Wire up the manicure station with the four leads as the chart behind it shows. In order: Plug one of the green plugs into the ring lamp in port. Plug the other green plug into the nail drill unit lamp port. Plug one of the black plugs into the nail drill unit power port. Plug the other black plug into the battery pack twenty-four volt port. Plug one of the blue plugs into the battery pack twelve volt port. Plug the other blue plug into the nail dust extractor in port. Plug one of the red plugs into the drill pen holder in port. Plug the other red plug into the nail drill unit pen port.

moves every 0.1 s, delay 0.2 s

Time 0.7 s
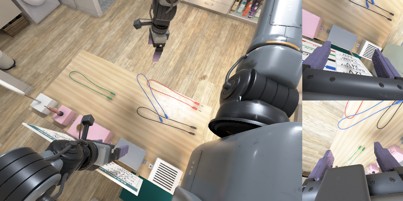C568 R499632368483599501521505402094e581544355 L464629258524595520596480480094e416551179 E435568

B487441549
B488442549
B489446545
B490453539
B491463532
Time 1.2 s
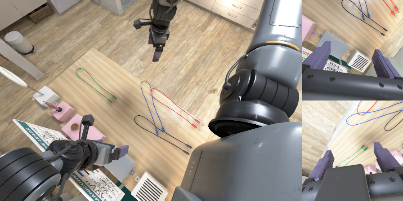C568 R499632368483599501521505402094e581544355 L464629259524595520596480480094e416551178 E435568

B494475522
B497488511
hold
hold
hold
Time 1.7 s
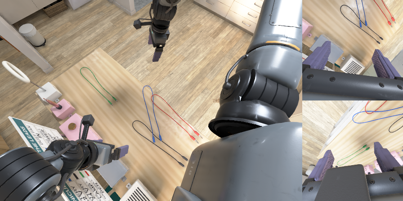C568 R499632368483599501521505402094e581544355 L464629259524595520596480480094e416551179 E435568

hold
hold
hold
B499497505
B497491512
B495485519
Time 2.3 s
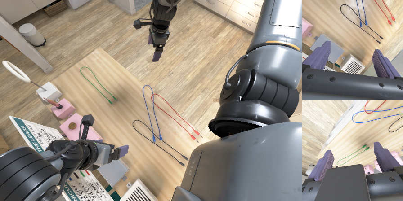C568 R499632368483599501521505402094e581544355 L464629258524595520596480480094e416551179 E435568

B493480525
B491475532
B489470539
B488465545
B487461551
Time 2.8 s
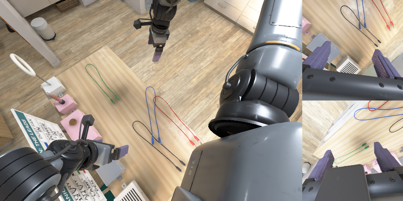C568 R499632368483599501521505402094e581544355 L464629258524595520596480480094e416551178 E435568

B486457556
B485453561
B484449566
B483446570
B482443574
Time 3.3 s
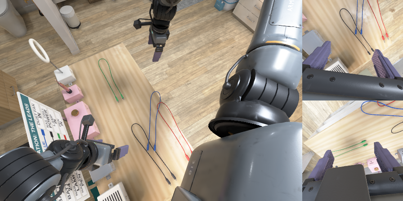C568 R499632368483599501521505402094e582544351 L464629258524595520596480480094e412551180 E435568

B482441577
B482439579
B481437581
B481436582
B481436583
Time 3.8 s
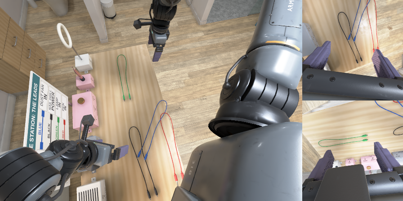C568 R499632368483599501521505402094e582544351 L464629258524595520596480480094e412551180 E435568

B481436583
B481436582
B481437580
B481439579
B482441577
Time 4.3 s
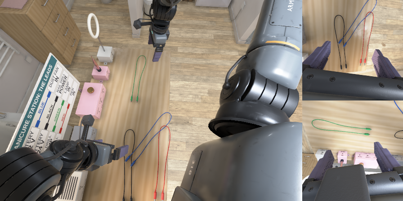C568 R499632368483599501521505402094e581544355 L464629258524595520596480480094e416551178 E435568

B483443574
B483445570
B484449566
B485453562
B486457557
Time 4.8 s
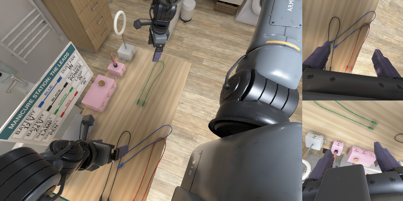C568 R499632368483599501521505402094e581544355 L464629258524595520596480480094e416551178 E435568

B487461551
B488465545
B489470539
B491475533
B493480526
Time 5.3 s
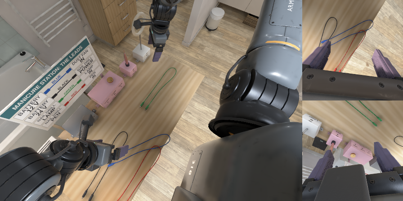C568 R499632368483599501521505402094e581544353 L464629259524595520596480480094e414551179 E435568

B495485519
B497491512
hold
hold
hold
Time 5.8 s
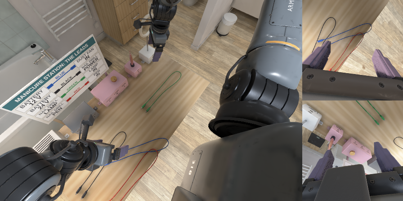C568 R499632368483599501521505402094e581544355 L464629258524595520596480480094e416551178 E435568

hold
hold
E507500
E528499
E560498
E593496
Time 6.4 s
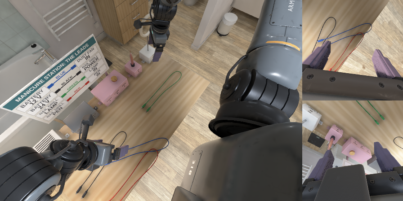C568 R501632368483599502519505402094e583544354 L464629259525595520596480479094e415551180 E436568

E616496
E623495
E614496
E588497
E553498
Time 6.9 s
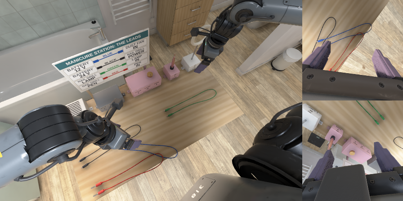C567 R569633347486599510466505406094e631544293 L481629272531595505571480433094e398551229 E467566

hold
hold
hold
hold
hold
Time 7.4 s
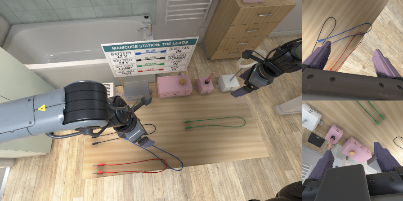C566 R594633326489599513444505417094e641544259 L491629275531595497553480418094e400551253 E481566

hold
L480500494500494500500
L460500487500488500500
L448500483500485500500
L446500482500484500500
L444500482500484500500
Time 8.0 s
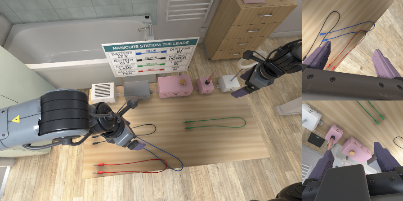C566 R594633326489599513444505417094e642544259 L473629269532595503567480428094e387553242 E481566

L444500481499484500500e463503438
L444500481499484500500e469503434
L444500482500484500500
L444501482500484501500
L443500482500484501500
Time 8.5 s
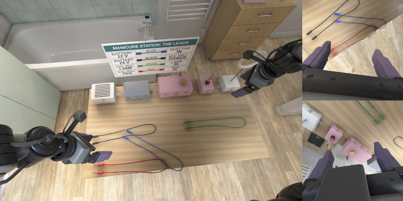C566 R594633326489599513444505417094e642544259 L445629260530595512584479450094e367556206 E481566

L443500482499484500500
L443500482499483500500
L443500482500483501500
L444500482500484501500
L448501483500485500500
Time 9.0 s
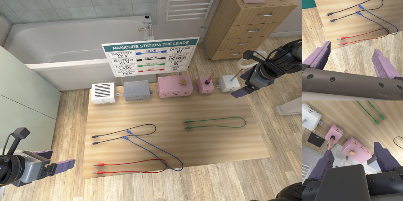C566 R594633326489599513444505417094e642544259 L414629250525595520595479478094e366563169 E481566

L456500486500488500500
L474500492500493501500
hold
hold
hold
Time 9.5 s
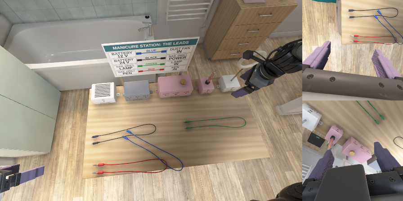C566 R594633326489599513444505417094e642544259 L395629244521595524598480496094e370566155 E481566

L500500500
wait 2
R500502500500502501500
R500505500499506502500
R499509499498511503500
R499513498497515505500
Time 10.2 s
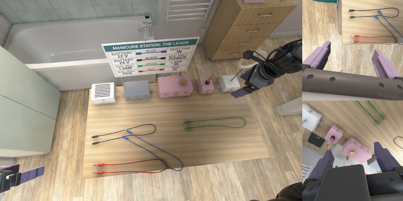C566 R594633326488598513442504418094e642545259 L396629244521595524598480496094e370566155 E481566

R499517498496519506500
R498520498495523507500
R496524498494526508500e503518501
R494527497493528508500e504521500
R492529496492531509500e501521502
